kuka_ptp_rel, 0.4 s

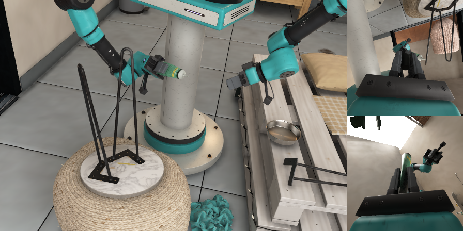R joints 4 106 101 101 94 104, 312 128 607, 27 91 30, -64 40 -66, 14. L joints 69 57 141 -102 -27 110, 229 359 610, 28 -75 -59, 94 8 34, 20. Camera 1239 767 1221, -68 -43 -59, -58 81 9

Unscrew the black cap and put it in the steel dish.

R: PTP_REL {A1 -0.32, A2 0.86, A3 -0.76, A4 3.10, A5 -3.50, A6 -10.76}
R: GRIP(11.3)
L: PTP_REL {A1 6.16, A2 1.66, A3 -0.89, A4 27.48, A5 2.40, A6 8.00}
L: GRIP(13.7)
